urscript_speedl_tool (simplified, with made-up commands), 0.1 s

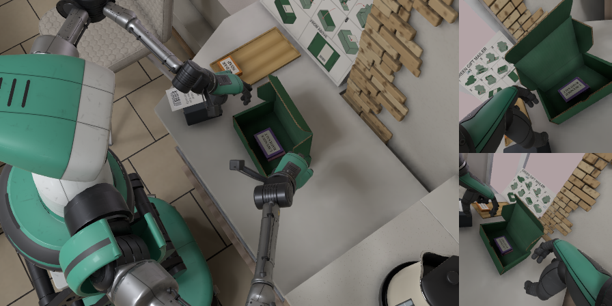R 78 1123 462, -6 99 13, 57 -7 82, 45, tips 15 17 124, 24 77 125, 6 77 125, -10 40 66, -22 39 60. L -49 1195 707, 0 100 1, -90 0 -44, 60, tips 15 -9 125, 24 -84 125, 6 -85 126, -10 -40 66, -21 -39 59. Base. Camera 2041, -4 90 42, 100 5 0

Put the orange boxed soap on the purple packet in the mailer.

right: speedl(in_tool([0.000, 0.000, 0.000, 0.00, 0.00, 0.00]), a=5)
right: rq_move(134)
right: set_thumb([0.000, 0.000, 0.000])
right: set_index([0.000, 0.000, 0.000])
right: set_middle([0.000, 0.000, 0.000])
right: set_ring([0.000, 0.000, 0.000])
right: set_little([0.000, 0.000, 0.000])
left: speedl(in_tool([-0.269, -0.047, -0.016, -0.02, 0.03, -0.05]), a=5)
left: rq_move(92)
left: set_thumb([0.000, 0.000, 0.000])
left: set_index([0.000, 0.000, 0.000])
left: set_middle([0.000, 0.000, 0.000])
left: set_ring([0.000, 0.000, 0.000])
left: set_little([0.000, 0.000, 0.000])
set_base([0.000, 0.000, 0.00])
